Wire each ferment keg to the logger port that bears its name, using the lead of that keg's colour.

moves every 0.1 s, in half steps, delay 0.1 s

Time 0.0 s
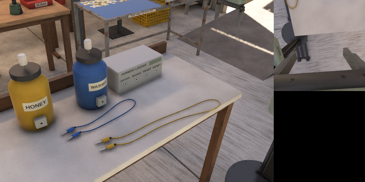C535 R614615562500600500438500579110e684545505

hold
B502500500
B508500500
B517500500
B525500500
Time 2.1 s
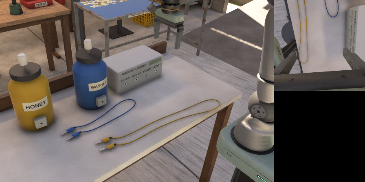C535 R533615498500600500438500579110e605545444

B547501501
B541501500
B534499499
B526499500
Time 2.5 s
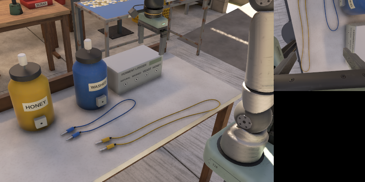C535 R517615486500600500438500579110e589545431

B518500500
B509500500
hold
hold
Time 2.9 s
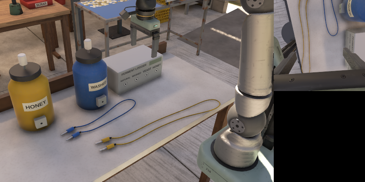C535 R511615482500600500438500579110e582545426

hold
hold
hold
R479516492497500503460
R453536482493502508460
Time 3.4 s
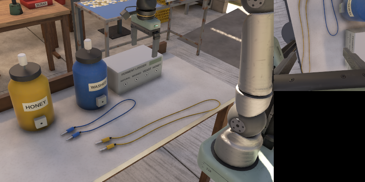C535 R512615482500600500438500579110e582545426

R429556473490502514460
R416566467489502516460
R409574463487502517472
R405574462486502519500
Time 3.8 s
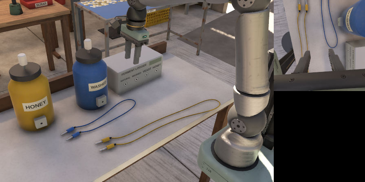C535 R498626477491599493439500579030e576547431

R405572462488504519500
R404574464488504519500
R404574464486502519500
R406574465486502519500
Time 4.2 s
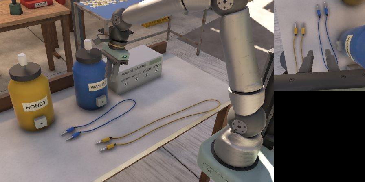C535 R477643468478596484441500581028e564552439

R410574466489504518500e445540545
R414576467491504516500
R420578473492502514500
R425580472492502512500
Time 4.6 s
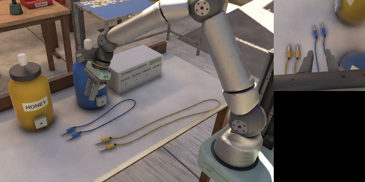C535 R458659460467591476443500582028e551561448

R434582477495502511500
R443580479495502509500
R460566486
R475548493
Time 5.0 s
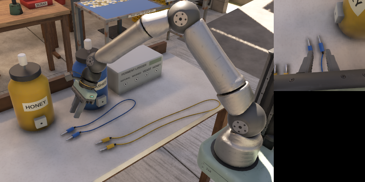C535 R443677455460587472444501583028e539573455

R488524497
R496508499
hold
hold
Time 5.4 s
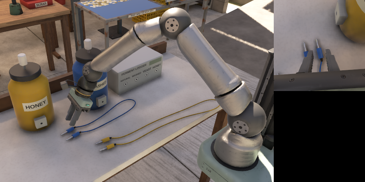C535 R440683454459587472444500583028e534578456

R500524500500510500500
R500546500500520500500
R498548499500514500500
R500534500
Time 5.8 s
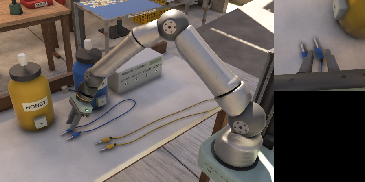C535 R440690454457587475451500587028e533579456

R501520502
hold
R500500500
hold
R500500500500500500472
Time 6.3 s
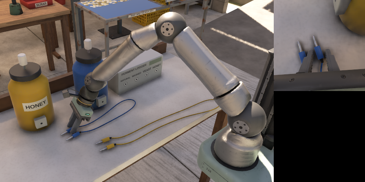C535 R440693454457587476452500587028e531582458

hold
hold
hold
R500496500500502500500
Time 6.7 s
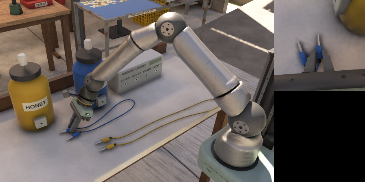C535 R440693454457587476452500587014e532582458

R504474501500508500500
R510452501500518500500
R529440508500532500500
R546444515500546500500
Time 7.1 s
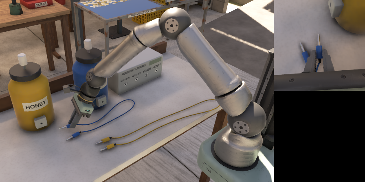C535 R441686454454587480461500592014e534577455

R558458521500552500500
R564474523500554500500
R568488524500556500500
R572496525501556498500
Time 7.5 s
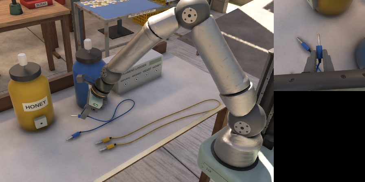C535 R454678459450586499499500600014e544564444

R571502527501556498500
R569504528500556500500
R567508528500554500500
R563512528501554498500
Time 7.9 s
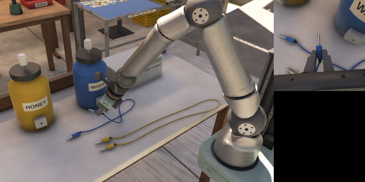C535 R470679465454586520541501591014e548557431

R552514530501554498500
R540516528501548498500
R521516527502536499500
R507514521502526499500
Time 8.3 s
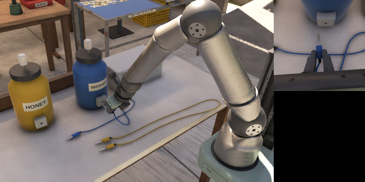C535 R480681471465587535571501570014e543559415

R501508511
R499504502500504500500
hold
hold
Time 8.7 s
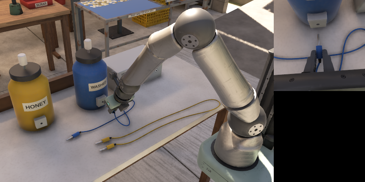C535 R481683473468587539578500563014e538562408

hold
R494500515500496500500
R486498527500494500500
R486498527
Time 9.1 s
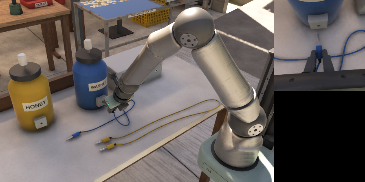C535 R480683475468587538576500565014e538562410

R489500516
R490500514
R487500515
R482500520
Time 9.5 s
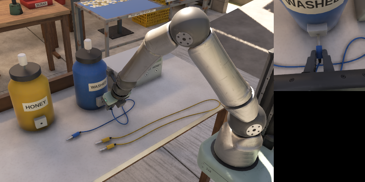C535 R477683479468587538576500565014e537563414

R478500525
R475500530
R471500535
R475500530
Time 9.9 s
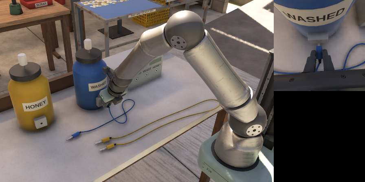C535 R473683483469588537576500565015e533566415

R484498518503500503500
hold
hold
R496498507
R499498502
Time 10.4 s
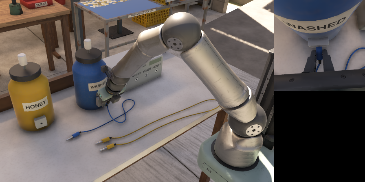C535 R472683485469588536576500565014e532567416

R502498499
R503498497
hold
hold
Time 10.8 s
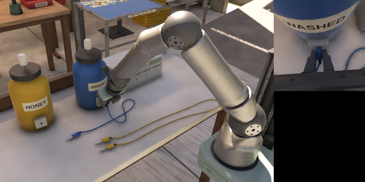C535 R472683485468587537576500565014e532567416

R503500497500500500514
hold
hold
hold
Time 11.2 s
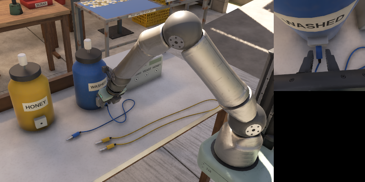C535 R472683485468587537576500565028e533566416

R501488496500492500500
R501468488500482500500
R498456477500470500500
R491460466500458500500e554464530
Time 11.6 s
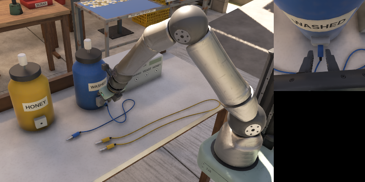C535 R472678483464587534570500572028e536563417

R481470463500450500500e551472546
R474480461500446500500
R469490462500444500500
R468498460500444500500
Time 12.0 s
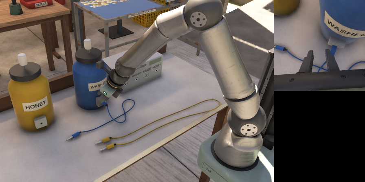C535 R468673474454587519538500593028e547557427

R466504459500444500500
R466510459499444502500
R466514459498444501500
R466514459498444499500
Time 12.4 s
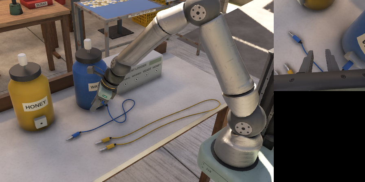C535 R461674465450587498496500600028e549559439

R465516456500444500500
R465520455499446502500
R465522455499448502500
R466524453500448500500
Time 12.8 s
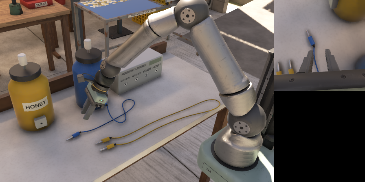C535 R453678456455587478456500590028e544565447

R469526458500456500500
R475524466500470500500
R486516477500482500500
hold
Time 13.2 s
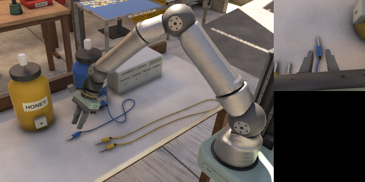C535 R447683447464587466432500573028e536573450

hold
hold
hold
R498524499
R496548499
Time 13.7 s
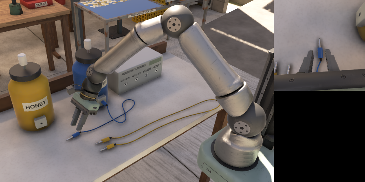C535 R447684447464587465430500572028e535574451

R496550499e478526510
R498534499e486518506
R500518500e493510504
hold
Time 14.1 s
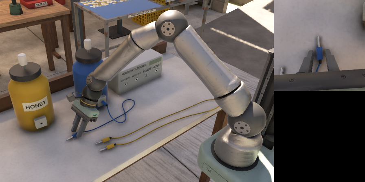C535 R446693446464587465431500572028e531579453

hold
hold
R500500500500500500472
hold
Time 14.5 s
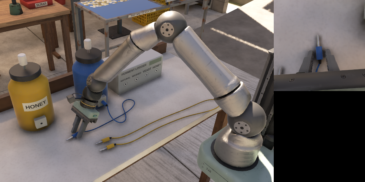C535 R446693447464587465431500572028e531579453

hold
hold
R500496500
R503474503500506500500
R508450509500514500500
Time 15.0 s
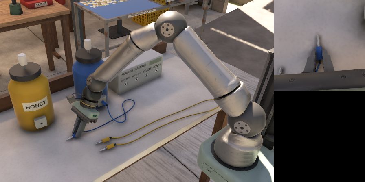C535 R446693447464587465431500572014e531579453

R525430522500524500500
R541424537500534500500
R563436556500542500500
R577456564500546500500
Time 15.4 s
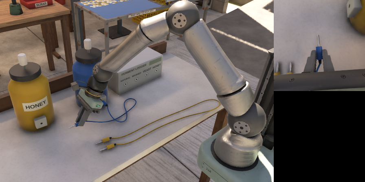C535 R453678453457587474448500585014e545565447

R585474573500548500500
R589488574498546499500
R589498574499544498500
R588500576501544498500
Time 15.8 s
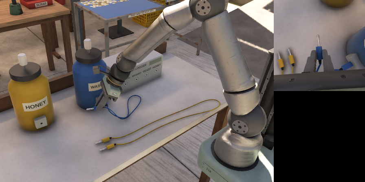C535 R470673467451586488477500597014e556558446

R589502574500544500500
R591502574500544500500
R591502574501544498500
R591502574501542498500
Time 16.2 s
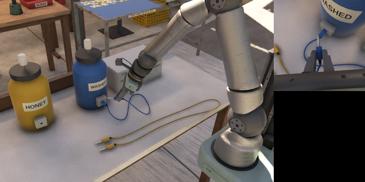C535 R492673485450586507515500599014e569553445

R588506576500542500500
R585508574500544500500
R574512576501544498500
R566518575501544498500
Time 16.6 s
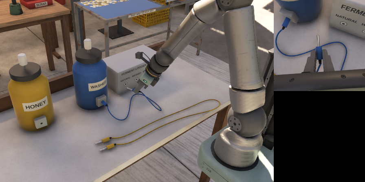C535 R509674500454587521542501591014e574552447

R549528577500544500500
R531534572500542500500
R509532557502532501500e504526557
R493526538502520501500e513526556
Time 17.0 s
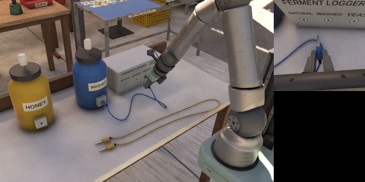C535 R520679516464587534570501572014e574555455

R492514521502510501500e511516534
R496504505e505506512
R498498499500500500500e502500501
hold
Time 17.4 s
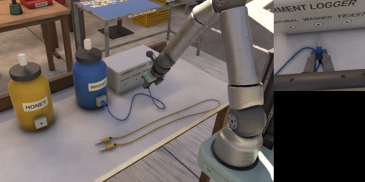C535 R519683521468587538576500565014e576559462

hold
R496502507498502499500e460500480
R491500518500502500500e424500461
R483494522e420504458
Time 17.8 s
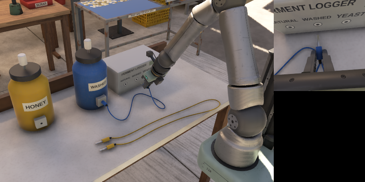C535 R519684522468587538577500564014e573559461

R489494518501502498500e445506474
R492498514e470506489
R490500514e480508496
R490500514e480508498
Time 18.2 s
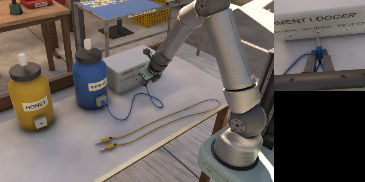C535 R516683526469587538577500564014e560560455

R484500520e473512500
R478500527e468516501
R475500528e468518501
R478500527e472516502
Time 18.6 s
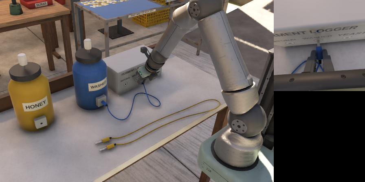C535 R512683530469587538577500563014e554562455

R484500520e484512504
Re496504505
hold
hold
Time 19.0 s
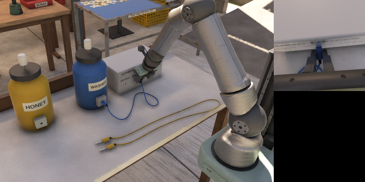C535 R510683533469588537577500564014e550564454

R496500505
R500500500
R502500499
hold
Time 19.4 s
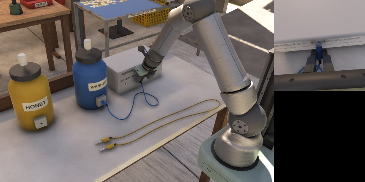C535 R510683533469587538577500564014e552564455

R503500497
hold
hold
R503498497500500500514
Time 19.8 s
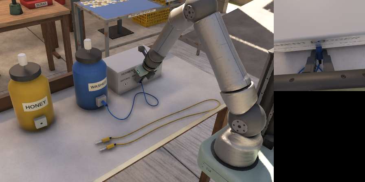C535 R510683533469587538577500564014e552564455

hold
hold
hold
R502490492500494500500
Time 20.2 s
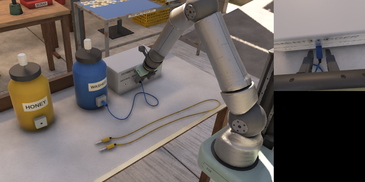C535 R510683532469587538577500564028e553563455

R509468476500486500500
R507452448500474500500
R493448417500460500500
R476458395500452500500
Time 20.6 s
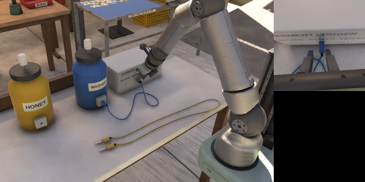C535 R511676526465587535570500572028e558559451

R462474385498448499500
R451490382498446499500
R447500383500448500500
R445504382499448502500
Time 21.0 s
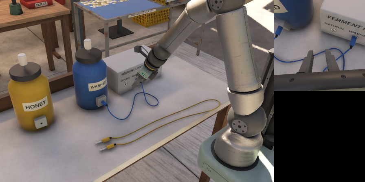C535 R504670502454587519538500593028e566552441

R445504382498448501500
R446506384498450499500
R447510387500450500500
R451514390500452500500
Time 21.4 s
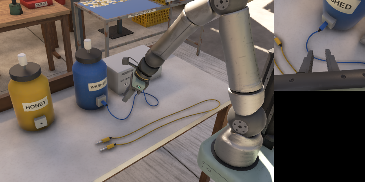C535 R492671476450587500500500600028e566551438

R453520395500454500500
R457528402499458502500
R463538410498460501500
R472540425498468499500
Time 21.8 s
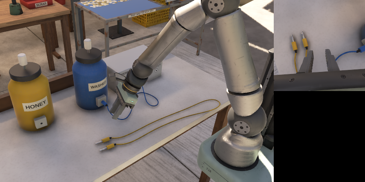C535 R482676453453587483465499594028e559553438

R480536446500478500500e463520506
R488524469500486500500
R497512489
R501502498
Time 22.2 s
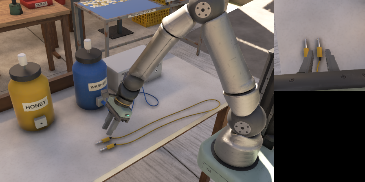C535 R477683441457587474448500586028e551558439

hold
hold
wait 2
R501500502
hold
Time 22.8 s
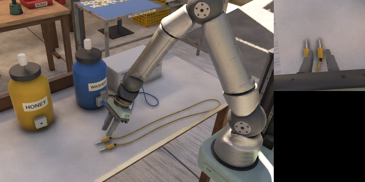C535 R477683440458587474448500586028e551558439

hold
hold
R498526499
R498548499500502500500
R498548501
